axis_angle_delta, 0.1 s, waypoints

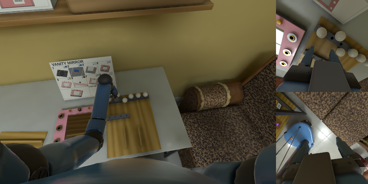R 32 -511 117, 0 0 -100, -40 -92 0, 94. L 526 205 104, 0 0 -100, 55 -84 -1, 54. Base. Camera 100 3 884, 54 3 -84, 5 -100 0

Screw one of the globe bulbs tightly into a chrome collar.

right position: 0.0 0.0 0.0; rotation: -0.44 0.27 0.86 0.5
left position: 7.1 -2.3 -0.2; rotation: 0.02 -0.13 -0.99 3.4
base: 0.0 0.0 0.0
